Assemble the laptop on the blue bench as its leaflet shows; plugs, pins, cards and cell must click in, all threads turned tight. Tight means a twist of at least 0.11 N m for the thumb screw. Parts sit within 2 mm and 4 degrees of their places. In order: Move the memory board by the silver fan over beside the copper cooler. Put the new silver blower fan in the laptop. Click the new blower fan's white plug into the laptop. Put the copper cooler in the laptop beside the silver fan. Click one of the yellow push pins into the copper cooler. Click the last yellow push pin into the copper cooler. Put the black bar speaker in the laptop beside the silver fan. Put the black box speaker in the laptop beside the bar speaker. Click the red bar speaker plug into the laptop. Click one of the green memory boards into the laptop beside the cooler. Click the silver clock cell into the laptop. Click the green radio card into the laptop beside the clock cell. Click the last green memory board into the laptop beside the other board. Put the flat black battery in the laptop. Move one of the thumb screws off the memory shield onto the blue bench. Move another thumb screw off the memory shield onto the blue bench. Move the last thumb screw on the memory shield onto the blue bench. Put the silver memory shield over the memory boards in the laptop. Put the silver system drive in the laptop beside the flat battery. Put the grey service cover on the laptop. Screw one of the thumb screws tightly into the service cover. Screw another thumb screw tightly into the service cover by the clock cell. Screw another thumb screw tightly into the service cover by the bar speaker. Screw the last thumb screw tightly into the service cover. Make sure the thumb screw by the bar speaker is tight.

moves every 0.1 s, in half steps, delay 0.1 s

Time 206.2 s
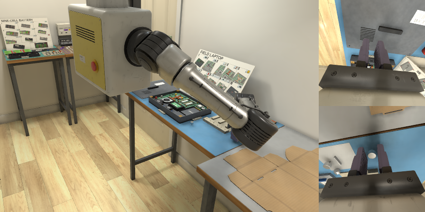C526 R594653488501600498416500445024e575593411 L482627630500600500583500555015e408546629

R500462500
R500466500
R500478500
hold
hold
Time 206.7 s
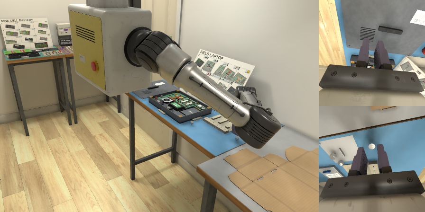C526 R594645488501600498416500445024e576590410 L483627630500600500583500555015e408546629

hold
hold
R515500514500500500503
R532500529
R550500546
R560500555503500501500e520506561
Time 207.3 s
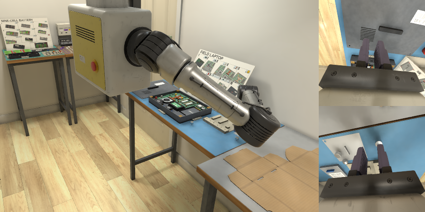C526 R598645492501600498416500445024e577591413 L482627629500600500583500555015e408546629

R563500556
R559500551
R546500541502498499500
R534500530
R518500515500500500500
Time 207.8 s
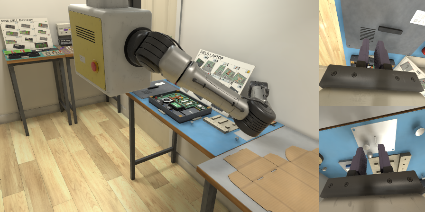C526 R613645505500600500417500445027e581593429 L483627630500600500583500555015e408546629

hold
hold
hold
hold
R500518500
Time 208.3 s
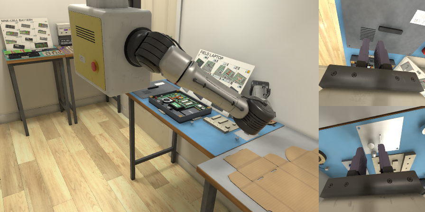C526 R614645507500600500417500445027e581593432 L482627630500600500583500555015e408546629

R499532503
R497532503
R499520503
R502516499
R502514499
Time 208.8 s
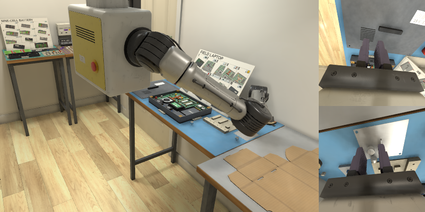C526 R614651507500600500417500445027e580595434 L482627630500600500583500555015e408546629

R499510498
hold
R500500500
R502500499500500500473
R500500500
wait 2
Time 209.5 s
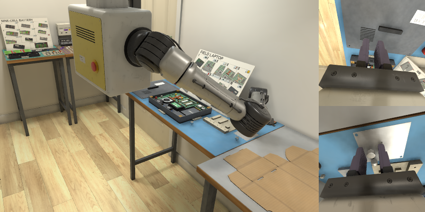C526 R614653507500600500417500445027e580596434 L483627630500600500583500555015e408546629

hold
hold
hold
hold
R495480498
R483464493
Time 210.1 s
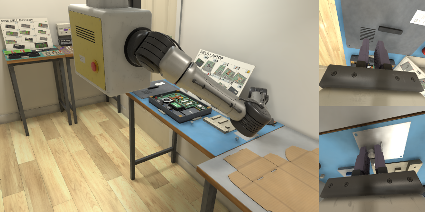C526 R614653507500600500417500445014e580596434 L482627630500600500583500555015e408546629

R455468482
R424484472e492494448
R404496464
R400500464
R408500467
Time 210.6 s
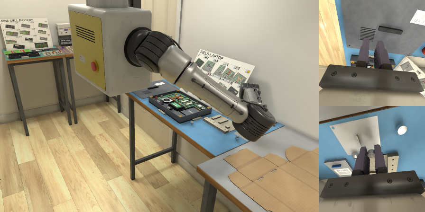C526 R600647501500600500417500445014e578594423 L482627630500600500583500555015e408546629

R420500471
R439506479
R461510486
R481508494
hold
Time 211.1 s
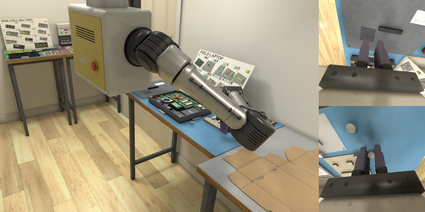C526 R581648495500600500417500445014e574596414 L482627630500600500583500555015e408546629

hold
hold
R498510501499500498500
R499522503497500497500
R499522503
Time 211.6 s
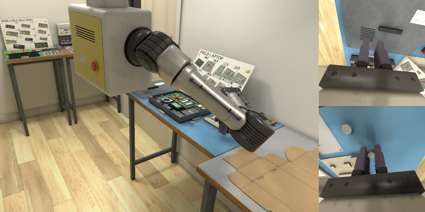C526 R580649494501600499417500445014e574596413 L483627630500600500583500555015e408546629

R501514502
R500510500
R499508498
hold
hold
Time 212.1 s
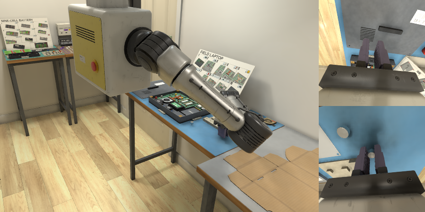C526 R580653495501600498417500445014e573598415 L482627630500600500583500555015e408546629

hold
R500500500500500500510
hold
hold
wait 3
R500492500
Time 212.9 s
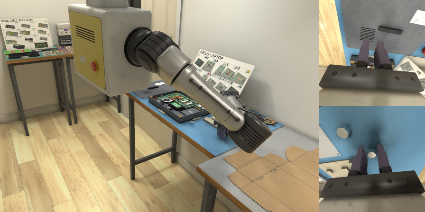C526 R580653495501600498417500445024e573598414 L482627630500600500583500555015e408546629

R500474500
R502462499e512482498
R502462499e513480500
R500474500
R498488501
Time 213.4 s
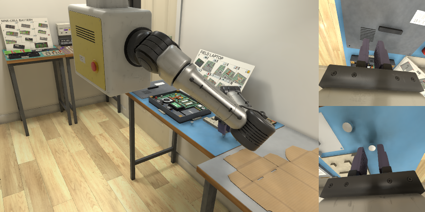C526 R580646495501600498417500445024e575595414 L483627630500600500583500555015e408546629

hold
R500500500
hold
R513500508500500500503
R533500522500502500500
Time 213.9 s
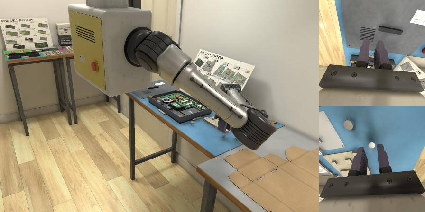C526 R580645495501600498417500445024e575594414 L483627630500600500583500555015e408546629

R560500538501504502500
R585498553503504501500
R594498560502504499500
R594500560502504499500
R578502551502504499500
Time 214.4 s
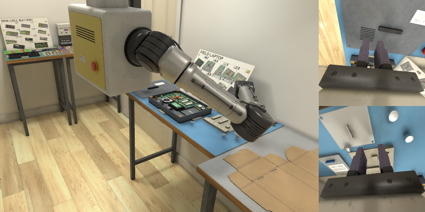C526 R599645507500600499415500448027e578596426 L483627630500600500583500555015e408546629

R557506535502504499500e511494549
R533508520e508494529
R513504508
hold
hold
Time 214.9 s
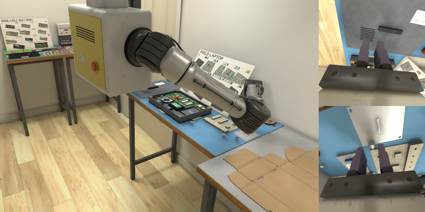C526 R610646514500600500414500449027e581595437 L483627630500600500583500555015e408546629

hold
R501514502500504500500
R501524502500508500500
R499524503
R498518501
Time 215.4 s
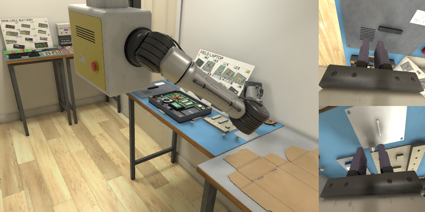C526 R610649514500600500412500452027e580596438 L482627630500600500583500555015e408546629

R500514500
R500514500
R500514500
R500514500
R500508500
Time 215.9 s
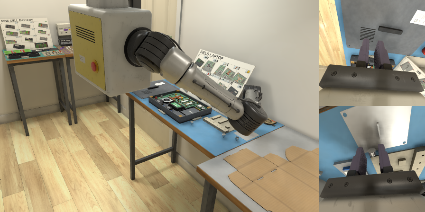C526 R610653514500600500412500452027e579598439 L482627630500600500583500555015e408546629

hold
hold
R500500500500502500473
hold
R500500500500500500500
hold
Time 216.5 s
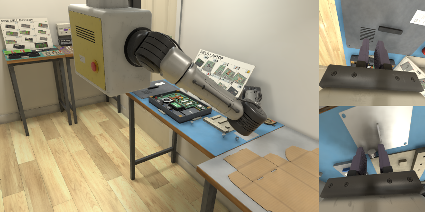C526 R610654514500600500412500453022e579598439 L482627630500600500583500555015e408546629

hold
hold
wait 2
R490480497500490500500
R479462495500476500500
R462468488500456500500
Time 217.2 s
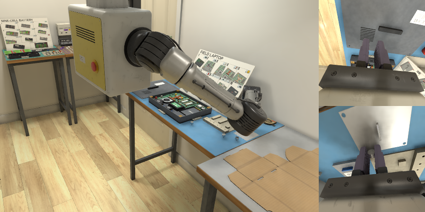C526 R609652514500600500413500450014e579598438 L482627630500600500583500555015e408546629

R444484486498438501500
R434496483498428501500
R430500483501424502500e501488468
R432502482501422502500e502486470
R434500481500422500500
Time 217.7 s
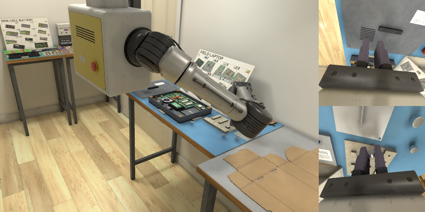C526 R595648510500600500452500412014e580595430 L482627630500600500583500555015e408546629

R432500482498424501500
R432500482498424501500
R435500485501428502500
R441502485501434502500
R455506488500450500500
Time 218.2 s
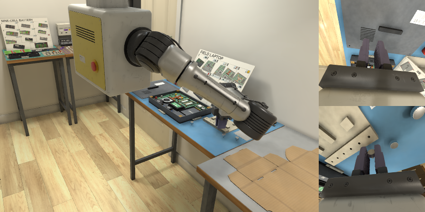C526 R577648505500600500521500402014e580593424 L482627630500600500583500555015e408546629

R469508492500466500500
R484506497500482500500
hold
hold
hold
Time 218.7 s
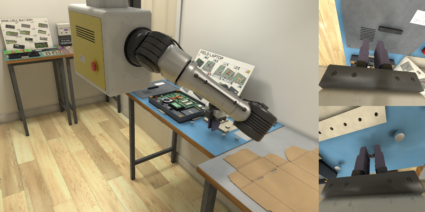C526 R570649503500600500548500412014e579593423 L482627630500600500583500555015e408546629

R502512499
R502522499
R500522500
R498514501
R500510500
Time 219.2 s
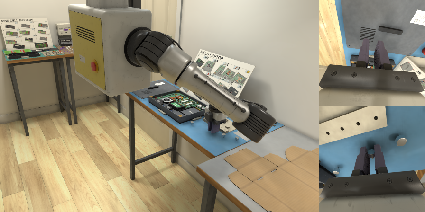C526 R570653503500600500547500412014e578594423 L482627630500600500583500555015e408546629

R500508500
hold
R500502500
hold
hold
R500502500500500500510
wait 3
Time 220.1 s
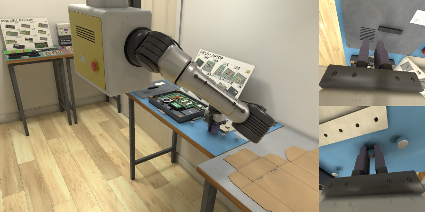C526 R570654503500600500548500412016e578595423 L483627630500600500583500555015e408546629

hold
hold
R500490500
R500472500e511484500
R501462502
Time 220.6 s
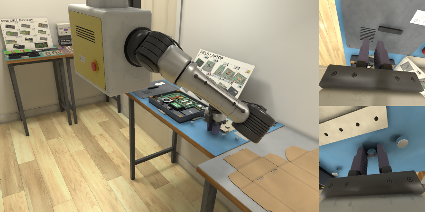C526 R570653503500600500548500412024e578595423 L482627630500600500583500555015e408546629

R503462501
R500474500
R499488498
hold
hold
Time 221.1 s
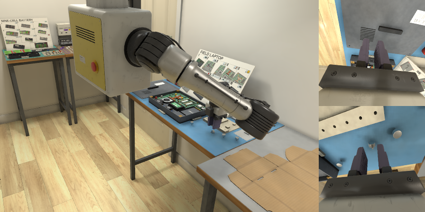C526 R570646503500600500548500412024e580591423 L482627630500600500583500555015e408546629

hold
R515500501500482500492
R532500501500460500500
R551500499500442500500
R559500500500432500500
R564500501500426500500
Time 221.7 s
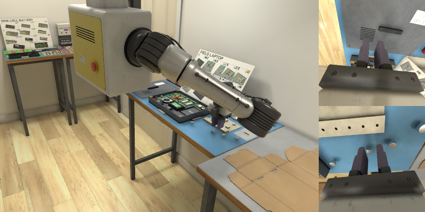C526 R576646503500600500568500427017e582588423 L482627630500600500583500555015e408546629

R566500500500424500500
R566500500500422500500
R565498498499422498500
R565500498499422498500e512476510
R565500498500424500500e513474512
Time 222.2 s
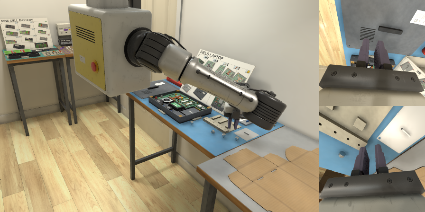C526 R593646503500600500599500488016e585583424 L483627630500600500583500555015e408546629

R562500501500428500500e509482514
R556500501500432500500
R540504500500448500500
R528508501502464499500
R515508499501482497500
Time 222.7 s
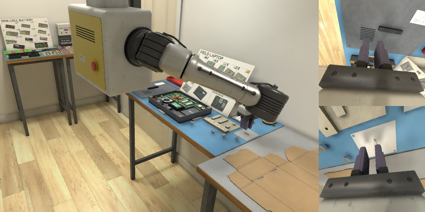C526 R608646503499600500588501548016e587579428 L483627630500600500583500555015e408546629

R506504500499494498500
R500500500
hold
R500502500
R500518500
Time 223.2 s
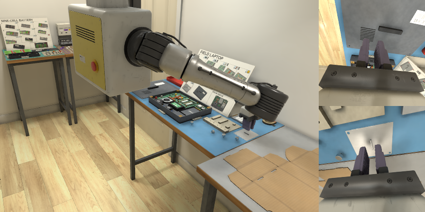C526 R610647503500600500583500555016e587579428 L482627630500600500583500555015e408546629

R500532500
R498530501
R498522501
R500516500
R500514500
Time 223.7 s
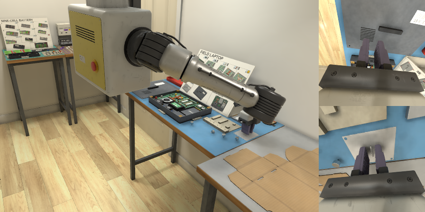C526 R610653503500600500583500555016e586581430 L482627630500600500583500555015e408546629

R500508500
hold
hold
R500500500500500500494
hold
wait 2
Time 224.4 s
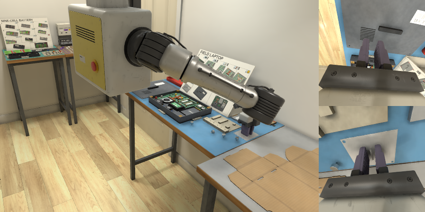C526 R610655503500600500583500555016e586582430 L482627630500600500583500555015e408546629

R502500499500500500496
hold
R500500500500500500497
hold
hold
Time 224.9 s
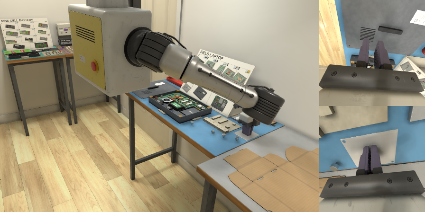C526 R610655503500600500583500555002e586582430 L482627630500600500583500555015e408546629

hold
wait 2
R500476500
R497450503
R483426519
R467420539
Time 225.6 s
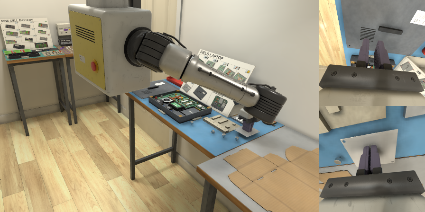C526 R609648504500600500584500555002e587580429 L482627630500600500583500555015e408546629

R444442564e512486540
R428472585e508502563
R420492592e502514578
R420498592
R420502592
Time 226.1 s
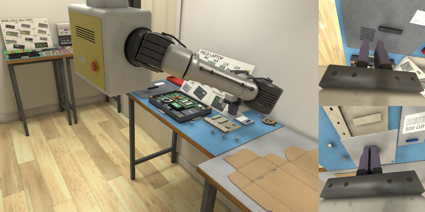C526 R593638523500600500583500555002e589579441 L482627630500600500583500555015e408546629

R420500592
R422500592
R422500592
R422500592
R422500590e466506595
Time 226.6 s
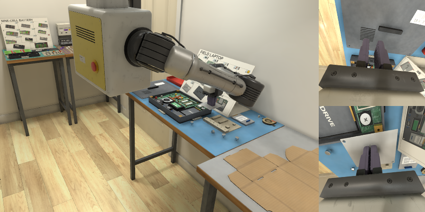C526 R572638548500600500583500555002e584584465 L483627630500600500583500555015e408546629

R420500590e460502597
R422500592
R428506583
R438512571
R460526544
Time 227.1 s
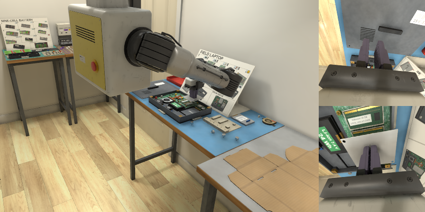C526 R552639571500600499583500555002e573586490 L482627630500600500583500555015e408546629

R482536521
R496528506
hold
hold
hold
R501504497
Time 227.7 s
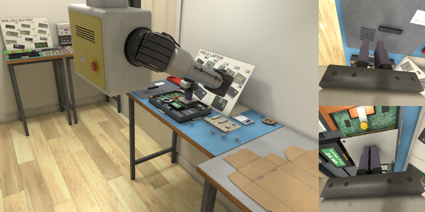C526 R548644576500600500583500555002e566589497 L482627630500600500583500555015e408546629

R501510497
R502514499
R500512500
R500510500
R500510500
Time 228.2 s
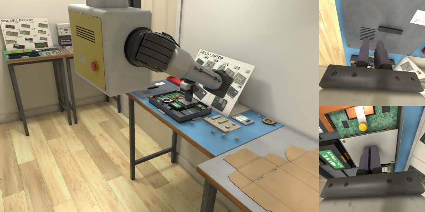C526 R548647575500600500583500555002e566590497 L482627630500600500583500555015e408546629

hold
hold
R500502500500500500511
hold
hold
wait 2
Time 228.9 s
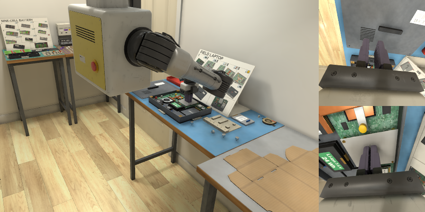C526 R548648576500600500583500555004e565590497 L483627630500600500583500555015e408546629

hold
R500500500
R500484500
R500466500
R500460500
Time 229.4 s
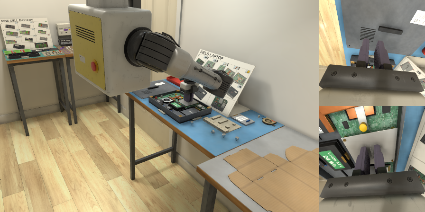C526 R548646576500600500583500555013e566590497 L482627630500600500583500555015e408546629

R502464499
R500478500
hold
hold
R519500476500486500503
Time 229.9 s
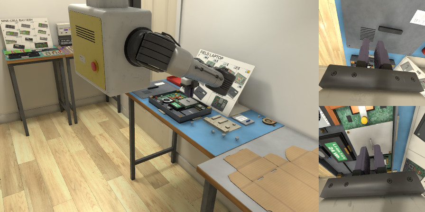C526 R548640575500600500583500555013e568587496 L482627630500600500583500555015e408546629

R543500448500470500500e541490449
R565500421500460500500e556484425
R574500410500452500500
R576502405500448500500
R578502402500446500500
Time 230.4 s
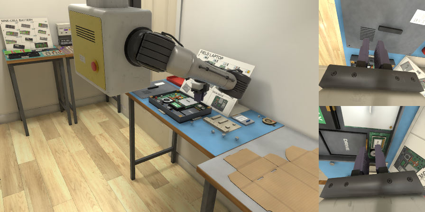C526 R562640558500600500561499579016e578584482 L483627630500600500583500555015e408546629

R579500402498448501500
R580500403498448501500
R579500406500446500500
R581500405500446500500
R587500410500444500500e517466416
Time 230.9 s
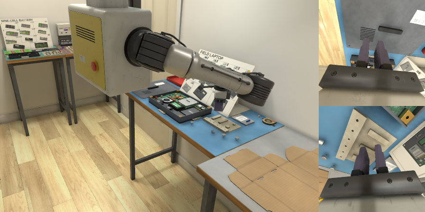C526 R583640533500600500516500599016e588579455 L482627630500600500583500555015e408546629

R592500425500440500500
R605500467500438500500
R610500510500438500500
R602502542500444500500
R589506553499454498500
